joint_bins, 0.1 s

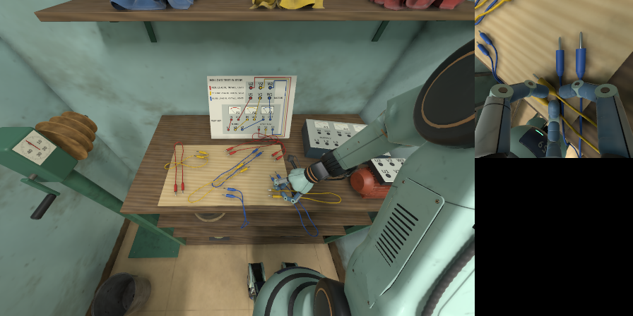R joints 16 19 133 54 41 32, 333 32 919, 5 51 -86, -8 -86 -51, 18, tips 0 -17 133, 15 9 132, -15 9 132. Torso joints 279. Base. Camera 47 209 1521, 60 -1 -80, -1 -100 0

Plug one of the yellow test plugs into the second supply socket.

128 126 128 126 129 131 34 128 128 128 128 128 128 128 128 128 128 128 128 128
